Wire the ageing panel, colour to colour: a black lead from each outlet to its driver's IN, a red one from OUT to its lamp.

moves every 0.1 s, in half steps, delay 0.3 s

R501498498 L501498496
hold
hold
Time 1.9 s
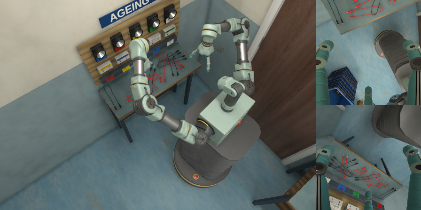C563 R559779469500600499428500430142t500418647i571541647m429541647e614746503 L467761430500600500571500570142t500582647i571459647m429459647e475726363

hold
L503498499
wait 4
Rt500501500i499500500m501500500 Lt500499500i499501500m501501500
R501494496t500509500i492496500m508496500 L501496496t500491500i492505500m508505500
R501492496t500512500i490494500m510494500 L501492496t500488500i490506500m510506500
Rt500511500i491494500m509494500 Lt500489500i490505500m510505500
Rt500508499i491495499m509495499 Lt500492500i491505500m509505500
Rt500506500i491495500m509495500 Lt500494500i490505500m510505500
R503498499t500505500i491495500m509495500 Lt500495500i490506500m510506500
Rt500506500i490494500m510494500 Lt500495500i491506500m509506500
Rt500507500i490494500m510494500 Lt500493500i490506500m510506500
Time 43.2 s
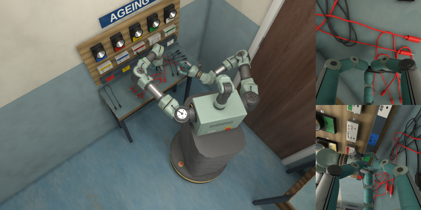C563 R529842508418500558486597480022t500481647i517510647m483510646e636813497 L487856516495600508579509439009t500514632i510496632m487493632e460784449

R501496496 L613466514494424492500
L589480511495442494500
L563490507497460497500
L530494503499480497500
L513496500
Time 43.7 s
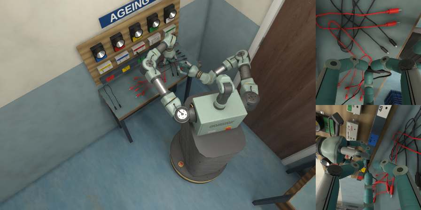C563 R529842508418500558486597480022t500481647i517510647m483510646e636813497 L509845520499600501600502490009t500514632i510496632m487493633e472779457

hold
R501498498
L501498498
hold
hold
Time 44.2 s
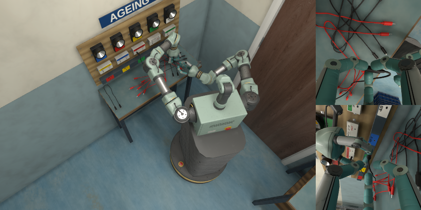C563 R529842508418500558486597480022t500481647i517510647m483510646e636813497 L514844520500600500600500503009t500514632i510496632m487493633e477779460

R501498498 Li495496498m507507494
R499498497 L499498497
hold
hold
hold
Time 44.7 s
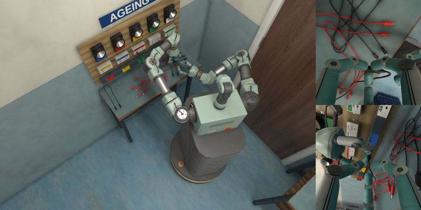C563 R529842508418500558486597480022t500481647i517510647m483510646e636813497 L514844521500600500600500503010t500514632i509496632m487494632e477779460

hold
B498505501
B494514503
B489524504
Li496497499m508506495 B484534506
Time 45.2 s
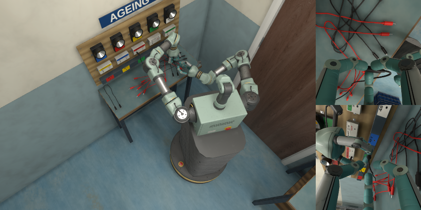C563 R529842508418500558486597480022t500481647i517510647m483510646e636813497 L514844521500600500600500503010t500514632i509495632m487494632e477779460

R492496491 B480543508
B476551510
B474557510
B472562511
B470565512
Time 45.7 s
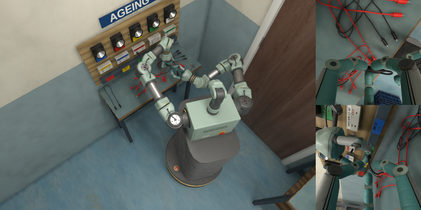C563 R513842497417500556486597480022t500481647i517510647m483510646e623813490 L498844509500600500600500505010t500514632i509495632m487494632e464779450

B469566513
B469565512
B471563512
B473560511
B475555510
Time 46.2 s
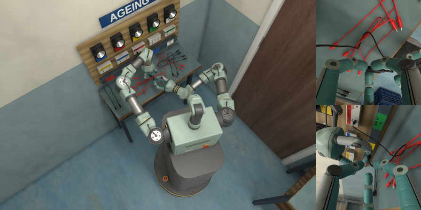C563 R477842471415500552487597479022t500481647i517510647m483510646e585813467 L462844482500600500600500509010t500514632i509495632m487494632e429779420

B478548508
B482539507
B486530506
B491520504
B496510502
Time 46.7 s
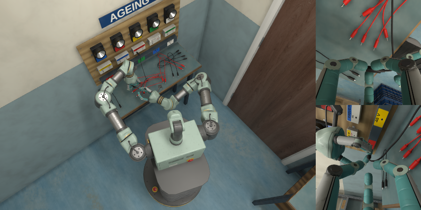C563 R451842450413500550488597479022t500481647i517510647m483510646e559813450 L435844461500600500599500513010t500514632i509495632m487494632e405779398

hold
hold
hold
hold
hold
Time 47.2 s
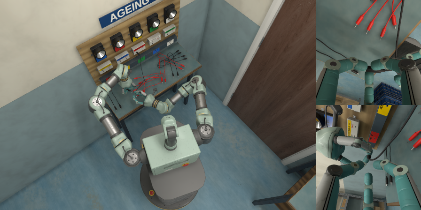C563 R446843446413500549488597478022t500481647i517510647m483510646e554813446 L430844457500600500599500513010t500514632i509495632m487494632e400779393

hold
hold
L503498499
hold
hold
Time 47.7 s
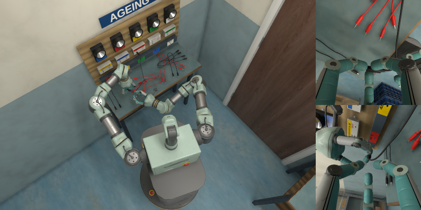C563 R446842446413500549488597479022t500481647i517510647m483510646e554813446 L430844457500600500599500513010t500514632i509495632m487494632e400779393

hold
hold
hold
hold
hold
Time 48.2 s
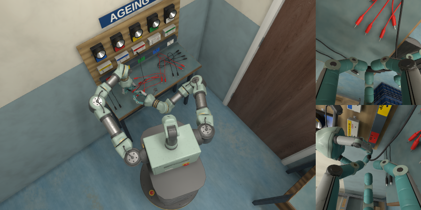C563 R446842446413500549488597479022t500481647i517510647m483510646e554813446 L430844457500600500599500513010t500514632i509495632m487494632e400779393

hold
hold
hold
hold
hold
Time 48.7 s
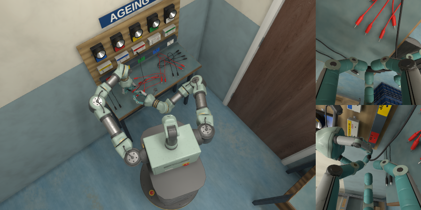C563 R446842446413500549488597479022t500481647i517510647m483510646e554813446 L430844457500600500599500513010t500514632i509495632m487494632e400779393

hold
Li496499498m509505495
hold
hold
hold
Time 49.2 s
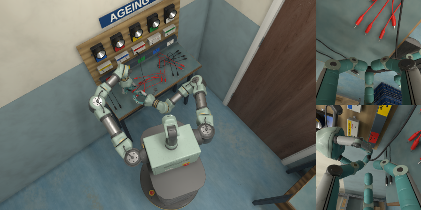C563 R446842446413500549488597479022t500481647i517510647m483510646e554813446 L430844457500600500599500513010t500514632i509495632m487494632e400779393

hold
hold
hold
hold
hold
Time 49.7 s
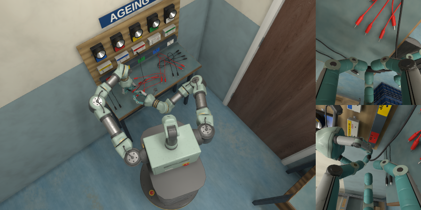C563 R446842446413500549488597479022t500481647i517510647m483510646e554813446 L430844457500600500599500513010t500514632i509495632m487494632e400779393

hold
hold
hold
hold
hold
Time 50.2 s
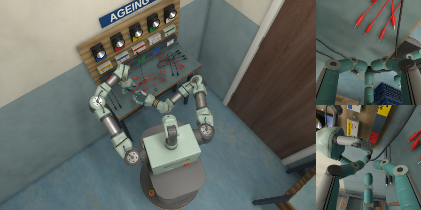C563 R446842446413500549488597479022t500481647i517510647m483510646e554813446 L430844457500600500599500513010t500514632i509495632m487494632e400779393

hold
hold
hold
R492496506498500493500
R483494514496500486500
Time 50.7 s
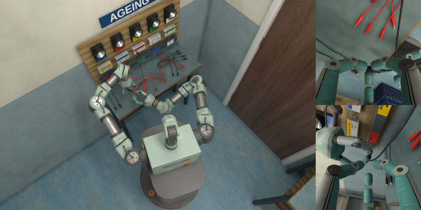C563 R446842446413500549488597479022t500481647i517510647m483510646e554813446 L430844457500600500599500513010t500514632i509495632m487494632e400779393

R469492524495500477500
R462492528491500474500
R460492527492500479500
R464494522t500504500i496497500m503498500
R470496516t500505500
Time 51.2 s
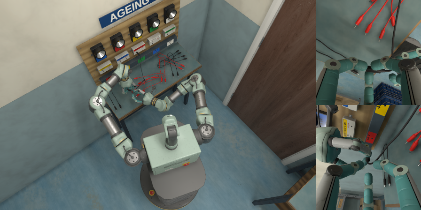C563 R442842450413511549498597476023t500481647i517510647m483510646e550805447 L430844457500600500599500513010t500514632i509494632m487494632e400779393

R477498512501500498500t500505500i496497500m504498500
Rt500505500i496497500m504498500
R494496500t500500499i496497500m504498500 Lt500496498i493504495m510505495
Rt500499500i495496500m504497500
Ri495496499m499500500
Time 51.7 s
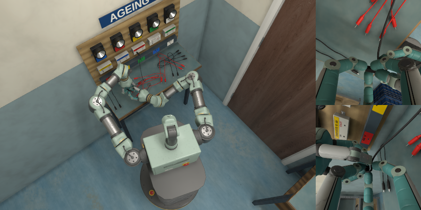C563 R436842453414517548504596473015t500486647i513509647m487508646e545800446 L430844457500600500599500513010t500513631i510494632m487493632e400779393

Ri494496499
Ri494495499
Rt500503499i496496497m505497498
Rt500506497i492494495m509495496
Rt500509496i489492492m513493494
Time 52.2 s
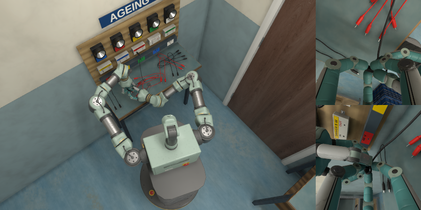C563 R436842453414517548504596473012t500485647i509507648m487507647e545800446 L430844457500600500599500513009t500513632i510497632m489492633e400779393

Rt500509496m512493494
hold
hold
hold
hold
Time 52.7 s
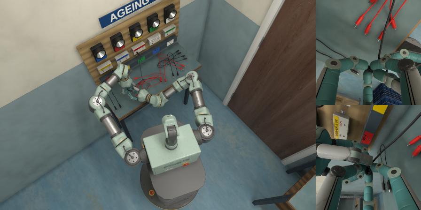C563 R435842453414517548504596473007t500487646i507506646m490507646e545800446 L430844457500600500599500513009t500513632i510497632m489492633e400779393

hold
Rt500507497i493494495m509494495
Rt500503499i499498498m503497498
Rt500499500i505501500m498500500
Rt500498500i506502501m497501500
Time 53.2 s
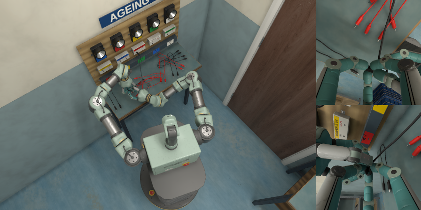C563 R435842453414517548504596473007t500487646i507506646m490507646e545800446 L430844457500600500599500513009t500513632i510497632m489492633e400779393

Ri507501501m497501500
Ri506500501
Rt500499501i504500501 Lt500497498i494500497m507506496
R499496497t500501500i501499500m501499500 Li495500497m507505496
Rt500505500i496497500m504497500
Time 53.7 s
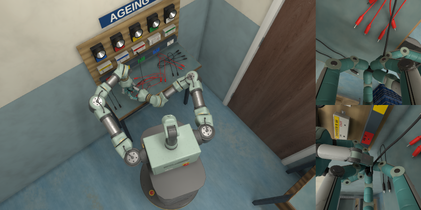C563 R435842453414517548504596474014t500485646i513508646m487508647e545800446 L430844457500600500599500513008t500513632i510497632m489492633e400779393

hold
Rt500505500i495497500m502499500
R501496498t500500499i494496499m500500499
Rt500500499i493496498
Ri492495498 Li494501496m508506495
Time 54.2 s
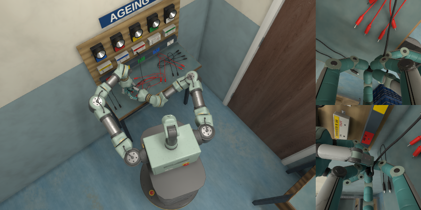C563 R435842453414517548504596474012t500488647i513508648m488507647e544800446 L430844457500600500599500513009t500513632i510497632m488492633e400779393

Lt500496498i493501496m509506495
Ri492495498 Lm509507494
Ri492494498
Rt500501500i491494498 Li493501496
Ri491493497
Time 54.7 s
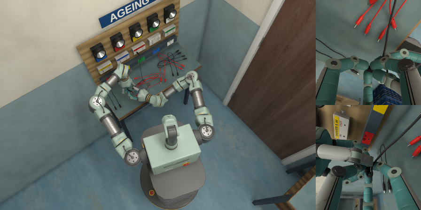C563 R435842453414517548504596473012t500486647i510507649m487507647e544800446 L430844457500600500599500513008t500512632i510498631m488492633e400779393

Rt500503499i492494496m504498499
Rt500507497i489491492m508496496
Rt500510495i486489490m512493494
Rt500510495i485489489m512493493
Ri486489490
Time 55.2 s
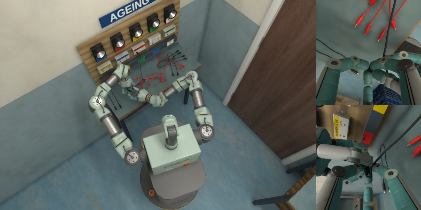C563 R435842453414517548504596473009t500486647i506507649m487507647e544800446 L430844457500600500599500513008t500512632i510498631m488492633e400779393

Li493499496
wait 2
Rt500509496i487489491m511494494
Rt500504497i495493494m506497496
Rt500498499i505500497m499501499
Rt500494500i511503498m496503500 Li493498497
Rt500494500i511503499m495503501
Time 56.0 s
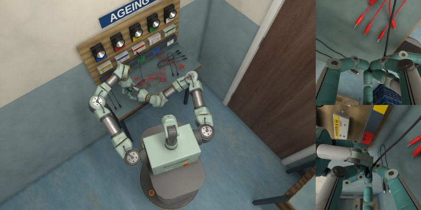C563 R435842453414517548504596474007t500487647i505506648m488507646e544800446 L430844457500600500599500513008t500512632i510498631m488492633e400779393

Rt500495501i511502501
Ri508501501m498501501 Lt500498498i495497498m507506495
Rt500500501i506501500
Ri501500500
Rt500501500i498499500m500499500
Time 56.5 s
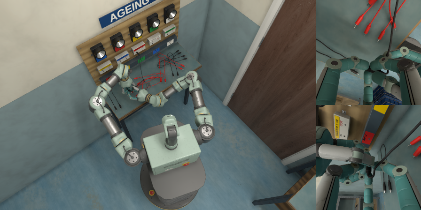C563 R435842453414517548504596474023t500481646i517510646m484510646e544800446 L430844457500600500599500513008t500512632i509498631m488493633e400779393

R503496497
R511494491i497499500
R524492484
R541490475e529490503
R549488471
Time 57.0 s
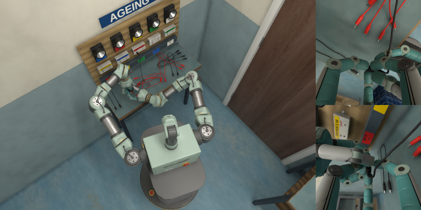C563 R435842453414517548504596474023t500481647i518510646m483510647e545800446 L430844457500600500599500513008t500513632i510498631m488493633e400779393

R546488473i498500500
R536492480
Lm509504495
Ri498499499 Lt500496497i497499500m509504494
R501498496i500499500 Li499500501
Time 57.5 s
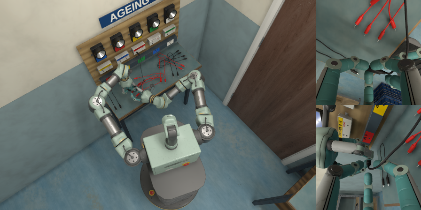C563 R443840449414517548504596474023t500481647i517510647m483509647e551798446 L430844457500600500599500513008t500513632i509497631m487494633e400779393

Li499501500
Lt500495497i499502500
hold
hold
Lt500495496i498502499m507506494
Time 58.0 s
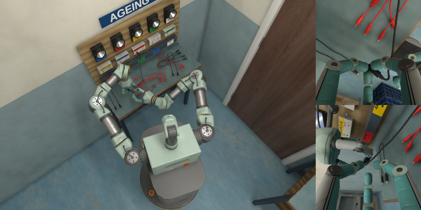C563 R445840448414517548504596474022t500481647i516509647m483509647e552798446 L430844457500600500599500513007t500514632i507495631m489493633e400779393

hold
hold
Lm508507494
hold
hold
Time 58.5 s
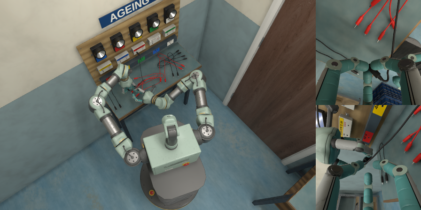C563 R445840448414517548504596474022t500481647i516509647m483509647e552798446 L430844457500600500599500513007t500513632i508497631m490492633e400779393

Li498502499
hold
R503496497 Lt500494496m507508493
R508494494 Li498502499
R518494489
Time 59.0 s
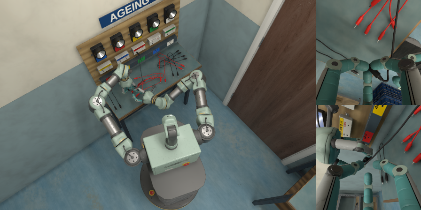C563 R445840448414517548504596474022t500481647i516509647m483509647e552798446 L430844457500600500599500513007t500514632i508497631m490492633e400779393

R533490481
R551488478
R568482492
R579478514 L501498496
R588474540e612466485 L502512486500490500500
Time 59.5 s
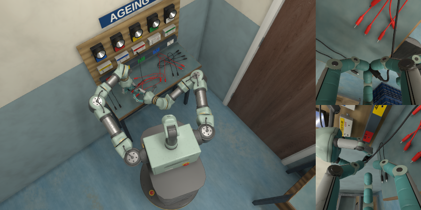C563 R448839446414517548504596474022t500481647i516509647m483509647e556798446 L430844457500600500599500513007t500514632i508498631m490493633e400779393

R592472554e619460476 L501532475500478500500i499501500
R580476552e605468474 L495568456500454500500
R561480540e576476478 L486596445500434500500
R535488523 L481616440500426500500
L480616443501428498500
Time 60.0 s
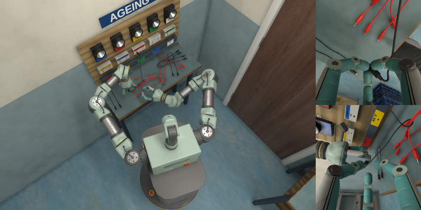C563 R464836451414517548504596474022t500481647i516509647m483509647e572794444 L430846455500600500598500518007t500514632i508498631m490493633e398781392

L487596460501448498500
L493572475500470500500
L499546489502488501500
L500528494
L501514498
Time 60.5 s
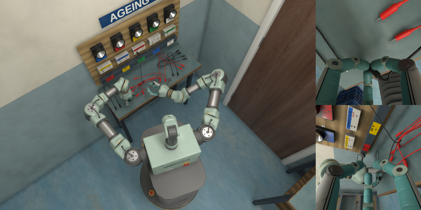C563 R472833456414517548504596473022t500481647i516509647m483509647e583791441 L427870444500600500578500563007t500514632i509499631m490493633e388797387

hold
hold
Li500499502m507508493
hold
hold
